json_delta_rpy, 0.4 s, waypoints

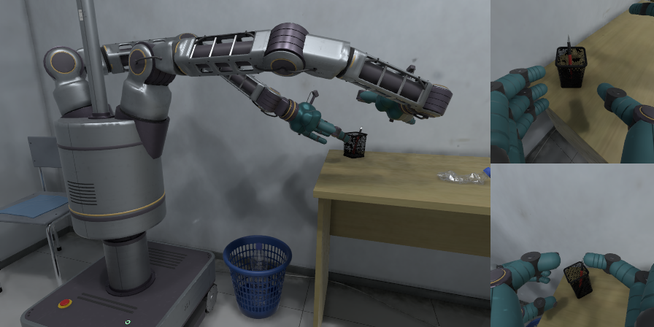R 442 -935 998, 92 38 -8, 35 -90 -28, 40, tips 0 -36 207, 37 163 208, 0 33 211, -37 161 209. L 457 -782 857, 57 -67 -47, -76 -65 0, 99, tips 0 65 232, 37 -62 235, 0 -62 235, -37 -63 235. Camera -896 -863 1106, 91 33 -27, 33 -94 -3

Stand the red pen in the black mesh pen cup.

{"right": {"position": {"x": -1.3, "y": -0.6, "z": -0.6}, "rotation": {"roll": -0.4, "pitch": 0.1, "yaw": 0.1}, "thumb": {"thumb_x": 0.0, "thumb_y": 0.2, "thumb_z": 0.1}, "index": {"index_x": 0.0, "index_y": 1.6, "index_z": -1.5}, "middle": {"middle_x": 0.0, "middle_y": -0.3, "middle_z": -0.1}, "ring": {"ring_x": 0.0, "ring_y": 3.6, "ring_z": -3.5}}, "left": {"position": {"x": -11.6, "y": 12.3, "z": 5.9}, "rotation": {"roll": 0.4, "pitch": 0.4, "yaw": 1.0}, "thumb": {"thumb_x": 0.0, "thumb_y": 0.2, "thumb_z": 0.0}, "index": {"index_x": 0.0, "index_y": 0.0, "index_z": 0.1}, "middle": {"middle_x": 0.0, "middle_y": -0.1, "middle_z": 0.0}, "ring": {"ring_x": 0.0, "ring_y": -0.4, "ring_z": 0.0}}}
